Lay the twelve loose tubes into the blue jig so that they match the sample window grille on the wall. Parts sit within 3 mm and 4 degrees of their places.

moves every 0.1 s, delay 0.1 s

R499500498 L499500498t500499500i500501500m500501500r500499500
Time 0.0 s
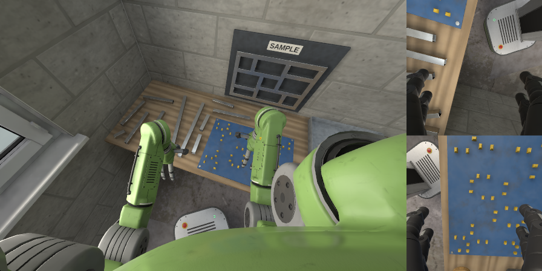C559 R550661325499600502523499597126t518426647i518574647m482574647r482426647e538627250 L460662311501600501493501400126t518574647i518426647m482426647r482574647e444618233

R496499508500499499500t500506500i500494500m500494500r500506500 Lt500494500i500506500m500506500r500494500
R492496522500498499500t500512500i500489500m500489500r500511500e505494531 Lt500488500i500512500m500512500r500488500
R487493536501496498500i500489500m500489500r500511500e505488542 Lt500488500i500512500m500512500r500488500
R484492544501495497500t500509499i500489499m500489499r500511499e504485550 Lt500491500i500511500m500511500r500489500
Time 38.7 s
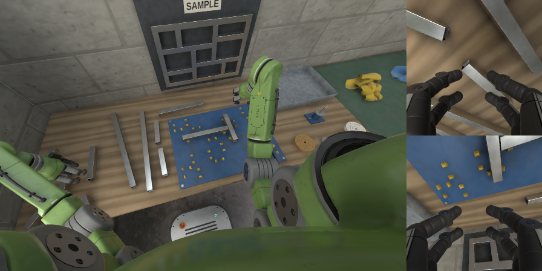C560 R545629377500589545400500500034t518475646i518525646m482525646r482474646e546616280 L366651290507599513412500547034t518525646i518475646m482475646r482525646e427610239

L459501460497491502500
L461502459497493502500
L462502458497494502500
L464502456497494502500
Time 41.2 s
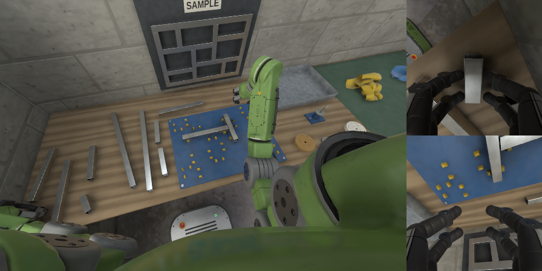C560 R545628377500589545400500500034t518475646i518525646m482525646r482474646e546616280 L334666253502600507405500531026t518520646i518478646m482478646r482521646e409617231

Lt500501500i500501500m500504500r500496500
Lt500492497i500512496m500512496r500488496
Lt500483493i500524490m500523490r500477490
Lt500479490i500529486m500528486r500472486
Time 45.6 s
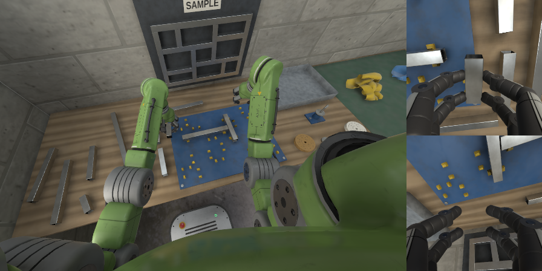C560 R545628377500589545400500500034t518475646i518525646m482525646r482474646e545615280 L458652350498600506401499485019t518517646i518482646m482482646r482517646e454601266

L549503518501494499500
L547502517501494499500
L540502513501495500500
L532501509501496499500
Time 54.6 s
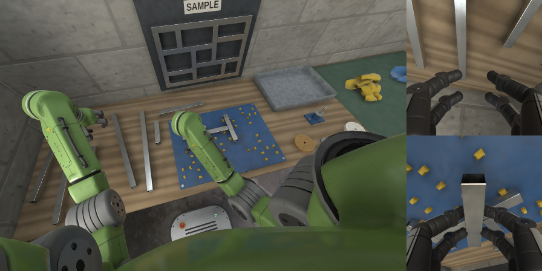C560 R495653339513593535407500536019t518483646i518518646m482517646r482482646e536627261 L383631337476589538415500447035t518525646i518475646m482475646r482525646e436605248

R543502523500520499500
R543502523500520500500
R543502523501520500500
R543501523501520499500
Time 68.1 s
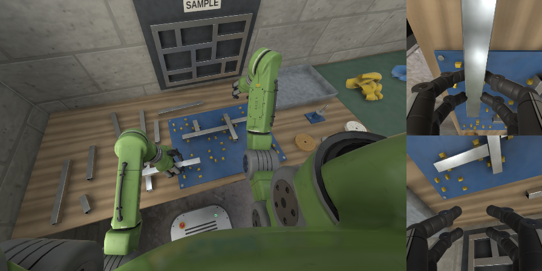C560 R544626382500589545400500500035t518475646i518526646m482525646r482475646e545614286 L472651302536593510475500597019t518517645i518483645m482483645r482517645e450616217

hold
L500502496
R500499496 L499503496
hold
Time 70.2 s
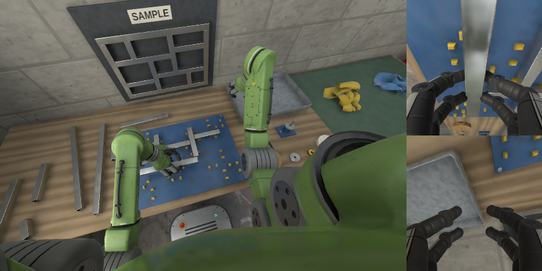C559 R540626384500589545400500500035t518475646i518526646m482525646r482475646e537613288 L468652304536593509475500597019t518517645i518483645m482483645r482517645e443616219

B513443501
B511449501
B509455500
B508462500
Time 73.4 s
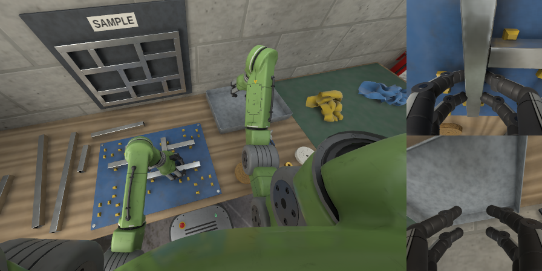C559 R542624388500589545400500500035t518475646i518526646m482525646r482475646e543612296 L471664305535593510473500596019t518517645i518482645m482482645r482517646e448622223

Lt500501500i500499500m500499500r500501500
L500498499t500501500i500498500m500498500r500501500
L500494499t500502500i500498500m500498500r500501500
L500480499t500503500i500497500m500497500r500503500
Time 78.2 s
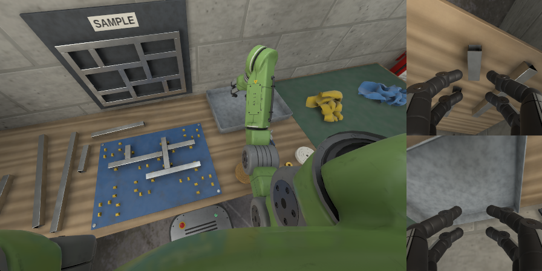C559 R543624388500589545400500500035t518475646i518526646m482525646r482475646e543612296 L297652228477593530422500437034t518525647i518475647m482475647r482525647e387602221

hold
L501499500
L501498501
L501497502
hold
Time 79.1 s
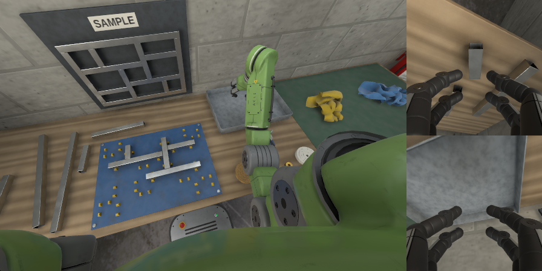C559 R542624388500589545400500500035t518475646i518526646m482525646r482475646e543612296 L296652229476593530422500437034t518525647i518475647m482475647r482525647e387602221

L502528499
L501520499
L501514499
L501509499t500497500i500503500m500503500r500496500
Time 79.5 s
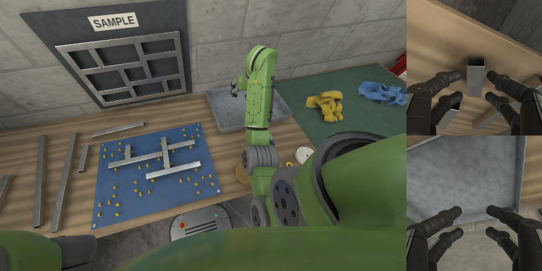C559 R542624388500589545400500500035t518475646i518526646m482525646r482475646e544612296 L297663229477593530422500438034t518525647i518475647m482475647r482525647e388606221

L501505500t500495500i500505500m500505500r500494500
L501503500i500505500m500505500
Lt500495500i500505500m500505500r500494500
L501500499t500496500i500505500m500505500
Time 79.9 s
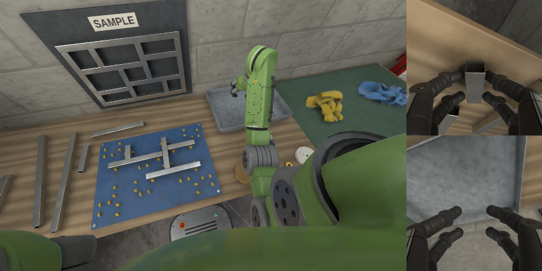C559 R542624388500589545400500500035t518475646i518526646m482525646r482475646e543612296 L297665229476593530422500438026t518520647i518479647m482479647r482520647e388607221

Lt500491497i500513496m500513496r500486495
Lt500484493i500525489m500525489r500475488
Lt500480490i500530485m500529485r500470484
Lt500484493i500526489m500526488r500474488
L501498499t500487494i500522491m500522490r500478490
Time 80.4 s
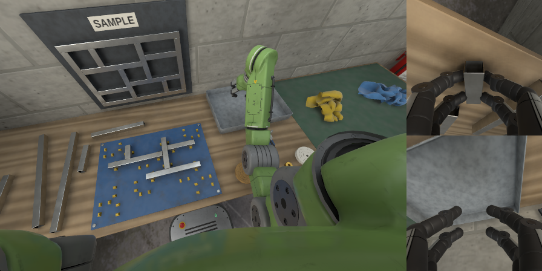C559 R542624388500589545400500500035t518475646i518526646m482525646r482475646e543612296 L297666229477593530422500437019t518517646i518482646m482482646r482517646e388607221

L501493499t500490496i500517493m500517493r500483493
L501486499
L501473500t500489496i500518493m500518493r500482493
L502465503501499501500m500519492r500481492
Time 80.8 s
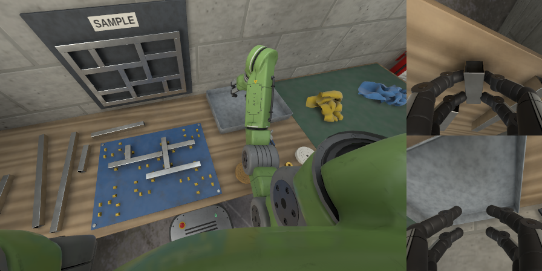C559 R543624388500589545400500500035t518475646i518526646m482525646r482475646e544612296 L297662229476593529422500437020t518517646i518482646m482482646r482517646e388606221

L503472517501497500500t500486494i500521491m500522490r500478490
L506486533500495500500t500484493i500524489m500524489r500475489
L512494545500494500500t500482492i500526488m500527487r500473487
L519495550500495500500
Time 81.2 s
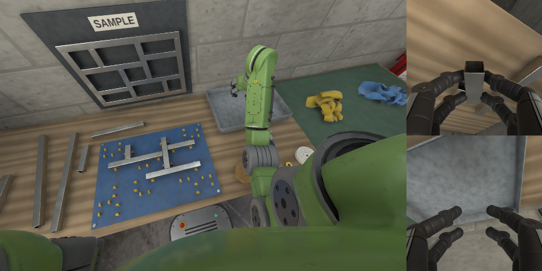C559 R542624388500589545400500500035t518475646i518526646m482525646r482475646e543612296 L298653238474592528426500433019t518517646i518482646m482482646r482517646e390604225

L526494551500497500500
L530495549500498500500
L532496546
L534496545501500499500
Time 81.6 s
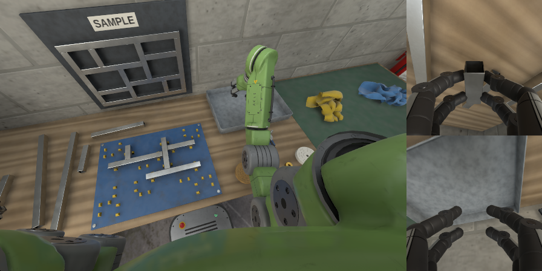C559 R542624388501589545400500500035t518475646i518526646m482525646r482475646e543612296 L308651259472592526429499430019t518517646i518482646m482482646r482517646e399609234

L535496544
L537497543
L538497543501502500500
L538497541500503500500
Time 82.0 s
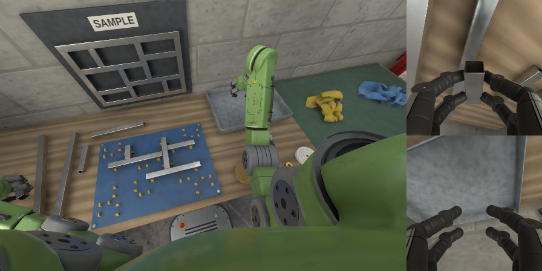C559 R542624388501589545400500500035t518475646i518526646m482525646r482475646e543612296 L323650279473592527429500430019t518517646i518482646m482482646r482517646e410612240

L539497540500503499500
L540497540501503499500
L541497539501503499500
L542498538500503499500
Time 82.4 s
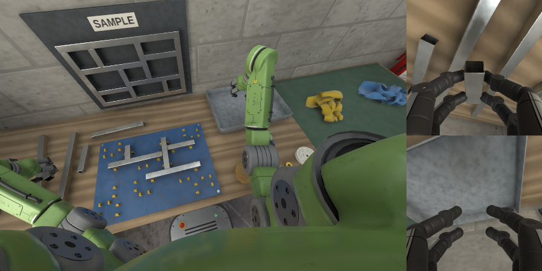C559 R542624388500589545400500500035t518475646i518526646m482525646r482475646e543612296 L339649296474592528426500432019t518517646i518482646m482482646r482517646e419614244

L543498537500503500500
L544497537501504500500
L544497535501505499500
L545497534501505499500
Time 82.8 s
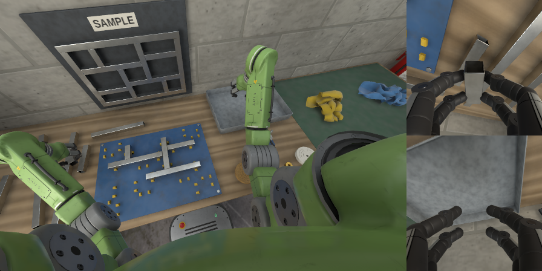C559 R542624388500589545400500500035t518475646i518526646m482525646r482475646e543612295 L357648313475592529423500436019t518517646i518482646m482482646r482517646e428614247

L546498532500504499500
L547499531500505499500
L548498529500505500500
L549498527501505500500
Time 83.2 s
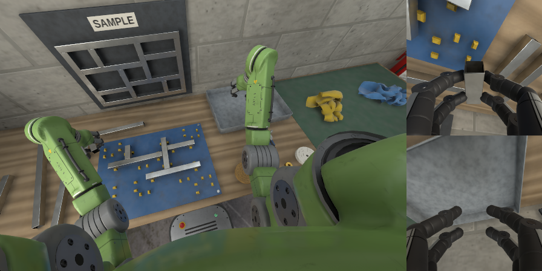C559 R542624388500589545400500500035t518475646i518526646m482525646r482475646e543612295 L376647327477593531419500441019t518517646i518482646m482482646r482517646e433614249

L551498524501506499500t500485494i500522491m500523490r500477490
L552499522500506499500t500488495i500519492m500520492r500480492
L553499518500506499500
L554499514500506499500t500485494i500522491m500523490r500477490
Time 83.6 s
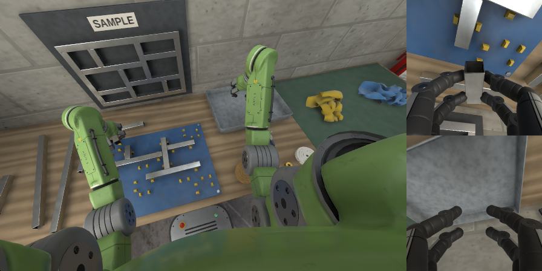C559 R542624388500589545400500500035t518475646i518526646m482525646r482475646e543612295 L397647338480592532415499448019t518517646i518482646m482482646r482517646e439614250

L555500509500507499500t500483493i500525489m500526488r500474488
L555500504501507500500t500482492i500527488m500527487r500473487
L556501498501506500500
L556502492500506499500i500526488
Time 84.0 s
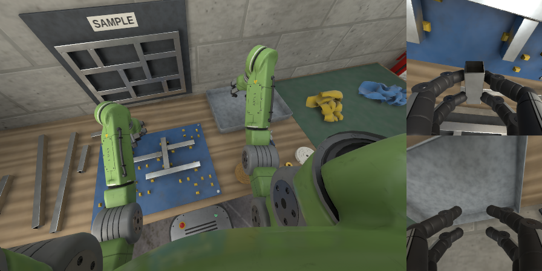C559 R542625388500589545400500500035t518475646i518526646m482525646r482475646e543612295 L421647342482592534410500456019t518517646i518482646m482482646r482517646e444614249

L554502484500506499500
L551502478500506499500
L547503471500506499500
L545503466500505499500
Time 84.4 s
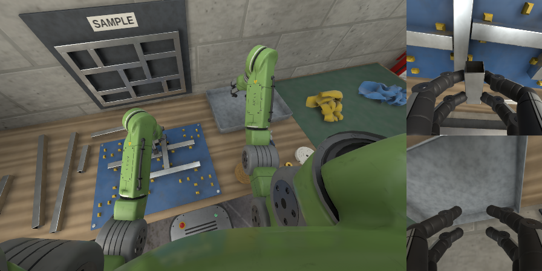C559 R542625388500589545400500500035t518475646i518526646m482525646r482475646e543612295 L444648335485592536407500463019t518517646i518482646m482482646r482517646e448614241

L541505461499504499500
L538505458499504499500
L535505455500504499500
L532505453500503499500
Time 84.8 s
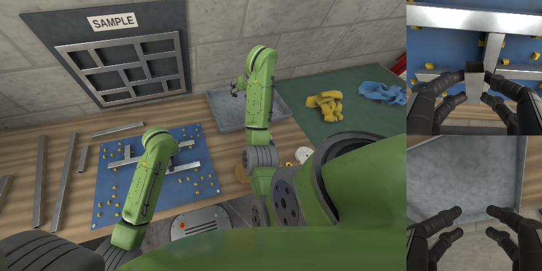C559 R542625388500589545400500500035t518475646i518526646m482525646r482475646e543612296 L461650319488592537405500469019t518517646i518482646m482482646r482517646e447614228

L529505451499502499500
L527505451499502499500
L522505455499502500500
L516504463
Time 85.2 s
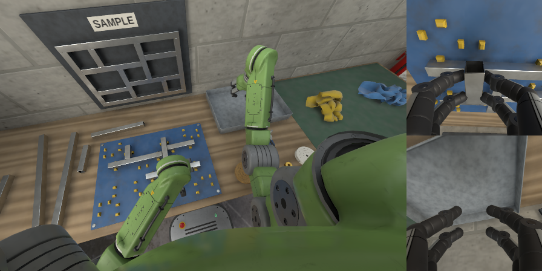C559 R542625388500589545400500500035t518475646i518526646m482525646r482475646e543612296 L474652300490592538404501472019t518517646i518482646m482482646r482517646e439614216

L509502478
hold
Lt500485494i500522491m500522490r500477490
L500500499t500489495i500518493m500518493r500482493
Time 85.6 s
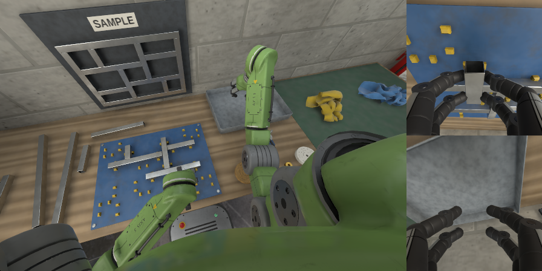C559 R542625388500589545400500500035t518475646i518526646m482525646r482475646e543612296 L478653292490592537404500473019t518517646i518482646m482482646r482517646e434617215

L500501499e501504500
L500509499500501500500t500488495
L499516500499502499500t500487495m500519492r500480492
L499515501i500519492m500520492
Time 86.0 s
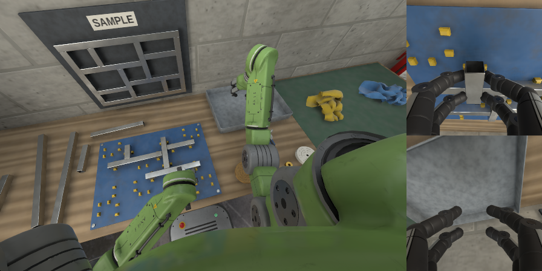C559 R542624388500589545400500500035t518475646i518526646m482525646r482475646e543612296 L478655292490593537403500474019t518518646i518482646m482482646r482517646e434617215

L499511501t500486494i500521491m500522490r500478490
L500507500t500487495i500519492m500520492r500480492
L500506500
L500507500
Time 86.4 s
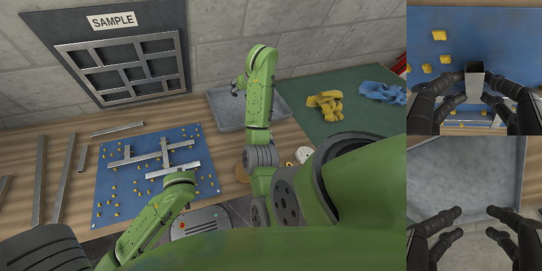C559 R542624388500589545400500500035t518475646i518526646m482525646r482475646e543612296 L477660293491593536403501475019t518517646i518482646m482482646r482517646e434619214

L500508500
L500506499501500500500
Lt500484494i500522491m500523490r500476490
Lt500487495i500519493m500520492r500479492
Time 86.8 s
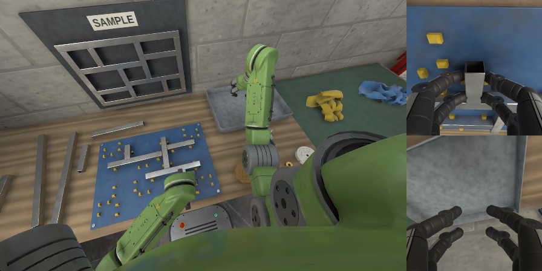C559 R542624388500589545400500500035t518475646i518526646m482525646r482475646e543612296 L477663293491593536403501475019t518518646i518482646m482482646r482518646e434620214

L500499499
Lt500490496i500515495m500515494r500484494
L500501499t500496499i500505498m500505498r500494498
L500502499t500501500i500499500m500499500r500501500
Lt500501500m500499500r500501500e501504501
Lt500502500i500499500m500499500r500502500
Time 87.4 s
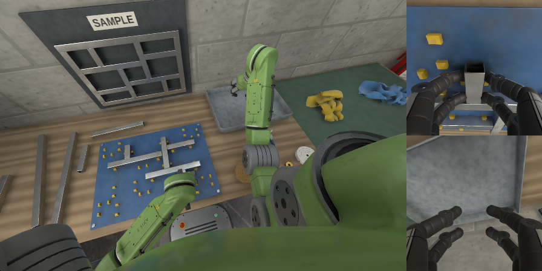C559 R542624388500589545400500500035t518475646i518526646m482525646r482475646e543612296 L477663293491593537403501475021t518518646i518481646m482481646r482518646e433620213

L500499499t500502500i500498500m500498500r500502500
L500494499t500505500i500495500m500495500r500506500
L500481499t500506500i500495500r500505500
L498469501t500504500
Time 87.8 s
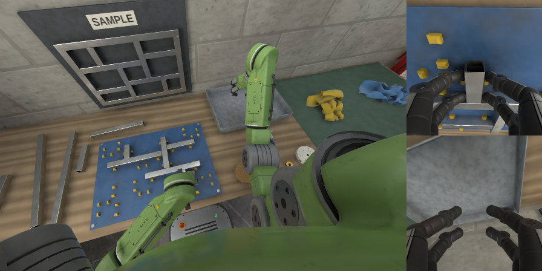C559 R542623388500589545400500500035t518475646i518526646m482525646r482475646e543611296 L477661293491593537403501475026t518521646i518479646m482479646r482521647e433620213

L490474512500499501500
L480484525500497501500t500500501
L471490534500495500500
L466490538500494500500m500499500
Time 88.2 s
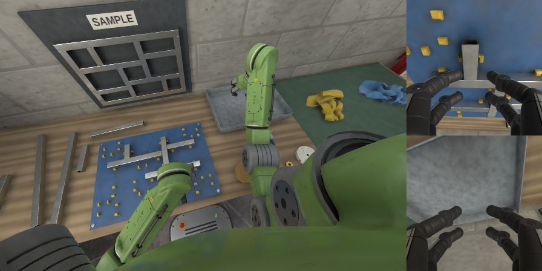C559 R542623388500589545400500500035t518475646i518526646m482525646r482475646e543611296 L473651299490593536404501473034t518525646i518475646m482475646r482525647e438618216

L463489538501493500500
L461488537501492501500
L459489535501492501500
L458490533501492501500
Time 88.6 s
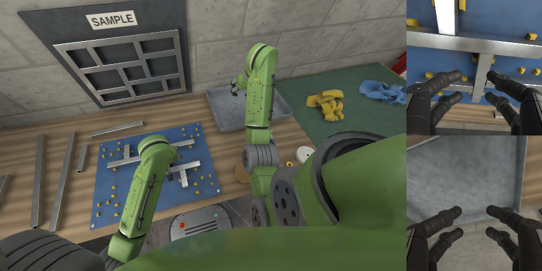C559 R542623388500589545400500500035t518475646i518526646m482525646r482475646e543611296 L457647314487593535407501464034t518525647i518475646m482474646r482525647e446619224

L456491531501492501500
L454492529501491501500
L452494526501491501500
L450495523501492501500
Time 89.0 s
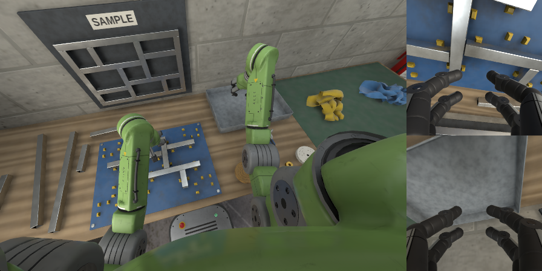C559 R542623388500589545400500500035t518475646i518526646m482525646r482475646e543611296 L439644328483593533412501453034t518525647i518475646m482474646r482525647e448618237

L448496519501493501500
L447497515501494501500
L447499511501494501500
L446500507501495501500
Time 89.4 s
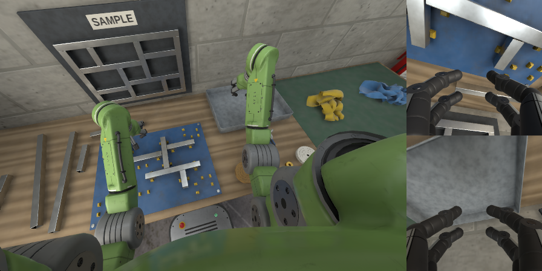C559 R542623388500589545400500500035t518475646i518526646m482525646r482475646e543611296 L417642336479593532417500444034t518525647i518475646m482474646r482525647e445616247

L445502502500496501500
L445503499500496501500
L446504495
L446505491
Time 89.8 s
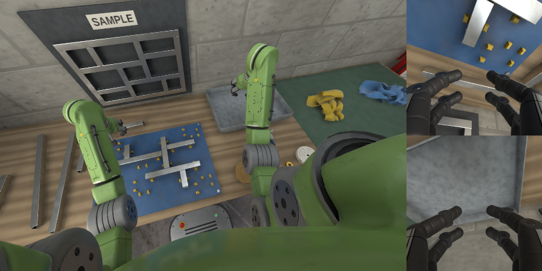C559 R542623388500589545400500500035t518475646i518526646m482525646r482475646e543611296 L394643337477593530421500439034t518525647i518475646m482474646r482525647e437615254

L446505487
L447505484501500501500
L448506481
L449506479501501501500
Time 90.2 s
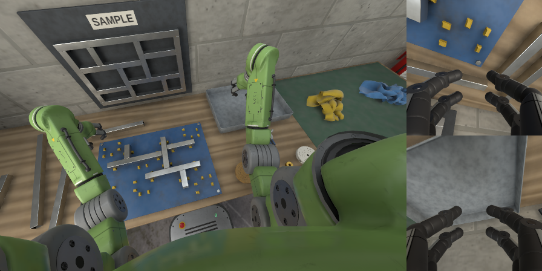C559 R542623388500589545400500500035t518475646i518526646m482525646r482475646e543611296 L371645332477592530421500439034t518525647i518475646m482474646r482525647e429615256

L450505476501502501500
L451505474500503501500
L453505473500504501500
L454505471500504500500
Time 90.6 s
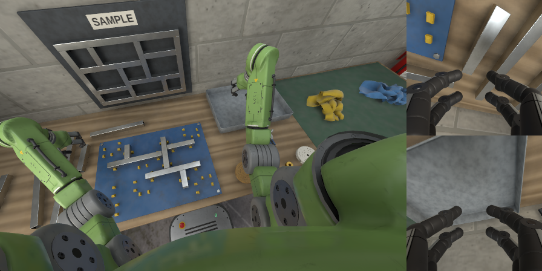C559 R542623388500589545400500500035t518475646i518526646m482525646r482475646e543611296 L350647322477592532419500441034t518525647i518475646m482474646r482525647e419614255

L454504469500504500500
L455503469500504501500
L457503468500505501500
L459502468500505501500
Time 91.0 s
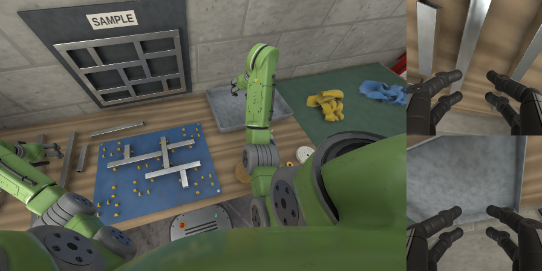C559 R542623388500589545400500500035t518475646i518526646m482525646r482475646e543611296 L330650310480592533415501447034t518525647i518475646m482474646r482525647e408612253

L465501471500504501500
L472500476500503501500
L485499486500502501500
hold
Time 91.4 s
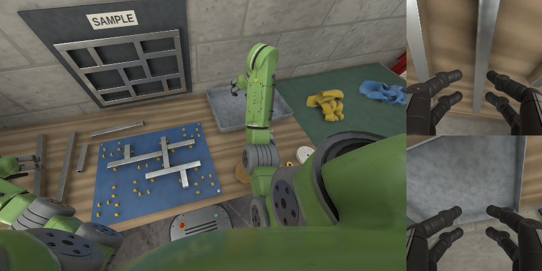C559 R542623388500589545400500500035t518475646i518526646m482525646r482475646e543611296 L315651298482592535412501452034t518525647i518475646m482474646r482525647e398608249

L501499499
hold
L501501500
L502513500
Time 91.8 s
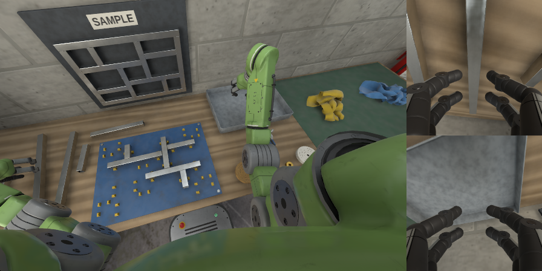C559 R542623388500589545400500500035t518475646i518526646m482525646r482475646e543611296 L314651297482592534412500453034t518525647i518475646m482474646r482525647e396608249

L502525499
L502527499
L501520499
L501513499
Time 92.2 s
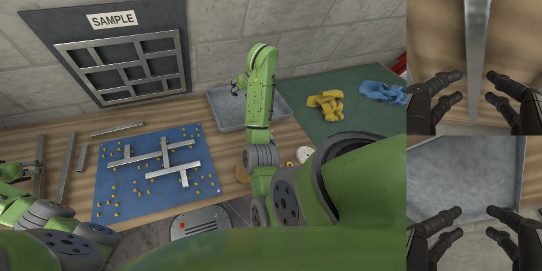C559 R542623388500589545400500500035t518475646i518526646m482525646r482475646e543611296 L314659297482592534412500453034t518525647i518475646m482474646r482525647e397611249

L501509499t500496500i500502501m500502501r500497500
L501505499t500494500i500504501m500504501r500495500
L501502500t500494500m500505500r500495500
Lt500495500i500505500m500506500r500495500
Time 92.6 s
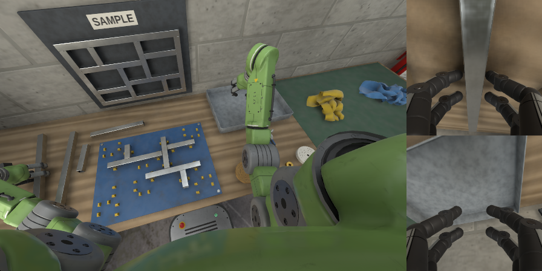C559 R542623388500589545400500500035t518475646i518526646m482525646r482475646e543611296 L314664297482592535412500453030t518522647i518476647m482476647r482523647e398613249

Lt500499500i500506500m500506500r500495500
L501502499i500506500m500505500
Lt500494498i500507498m500507498r500493498
Lt500485494i500517493m500518492r500482492
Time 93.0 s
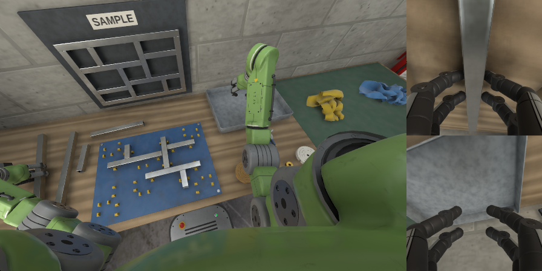C559 R542623388500589545400500500035t518475646i518526646m482525646r482475646e543611296 L314664297482592535412500453024t518519647i518480647m482481647r482519647e397613249

Lt500480492i500524489m500525488r500475488
L501500499t500484494i500519492m500521491r500480491
L501495499t500486494i500518493m500520491r500481492
L501487499m500519492r500482493
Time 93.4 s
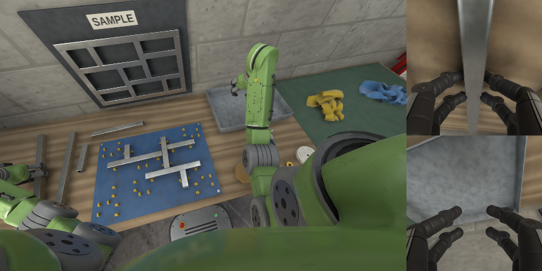C559 R542623388500589545400500500035t518475646i518526646m482525646r482475646e543611296 L314664297482592534412500453019t518517646i518481646m482482646r482517646e398613249

L501472500t500488495i500515494m500517493r500484494
L503462501t500487495i500517493m500519492r500482493
L516467505501497501500
L530479510500493500500
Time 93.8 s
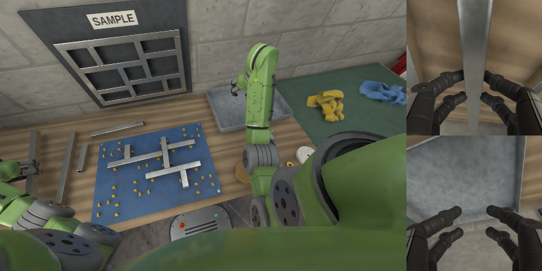C559 R543623388500589545400500500035t518475646i518526646m482525646r482475646e544611296 L315653297481592534412500452020t518517646i518481646m482482646r482517646e398610249

L542489515500489500500
L548492518500486500500
L552495520500484499500
L552496520500483499500
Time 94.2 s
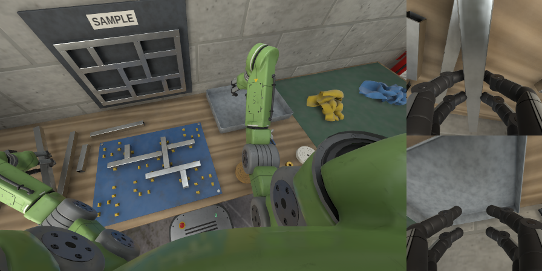C559 R542623388500589545400500500035t518475646i518526646m482525646r482475646e543611296 L332649304475592531422499438020t518517646i518481646m482482646r482517646e411613249

L552497520500483500500
L552498519501483500500
L552498520501483499500
L551499520500483499500
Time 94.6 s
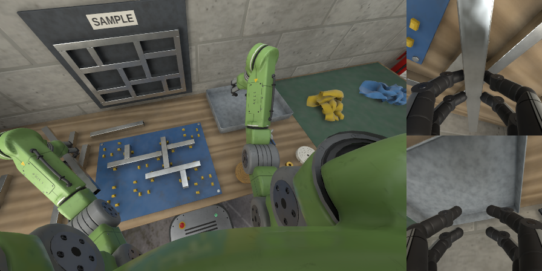C559 R542623388500589545400500500035t518475646i518526646m482525646r482475646e543611296 L353649312468592524440500420020t518517646i518481646m482482646r482517646e426617249

L551499520500484500500
L551499520500484500500
L551499519500484499500
L551500519500483499500
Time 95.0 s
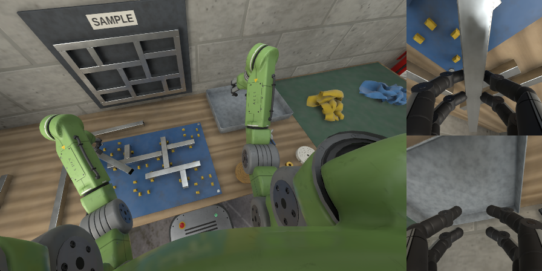C559 R542623388500589545400500500035t518475646i518526646m482525646r482475646e543611296 L374649321463592515460499408020t518517646i518481646m482482646r482517646e435616249

L551501520501483499500
L551500520501484500500
L551500520500484500500
L550500519500483499500e510490523
